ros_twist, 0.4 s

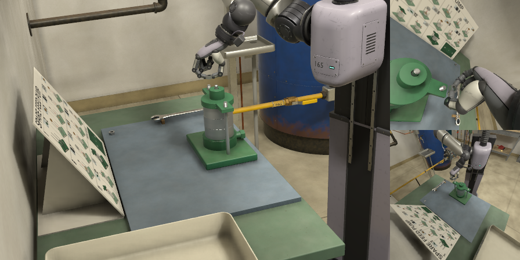R 387 -186 193, 0 0 -100, 68 -74 0, 6, tips 15 25 90, 15 51 91, 5 38 53, -8 36 47. Base. Camera 1228 890 658, -53 -74 -41, -79 61 -8

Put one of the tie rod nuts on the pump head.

twist: {linear: {x: 0.005, y: 0.004, z: -0.008}, angular: {x: 0.00, y: 0.00, z: 0.00}}
gripper: {position: 0.000}
thumb: {thumb_x: 0.000, thumb_y: 0.000, thumb_z: 0.000}
index: {index_x: 0.000, index_y: 0.000, index_z: 0.000}
middle: {middle_x: 0.000, middle_y: 0.000, middle_z: 0.000}
ring: {ring_x: 0.000, ring_y: 0.000, ring_z: 0.000}
cmd_vel: {linear: {x: 0.000, y: 0.000}, angular: {z: 0.000}}
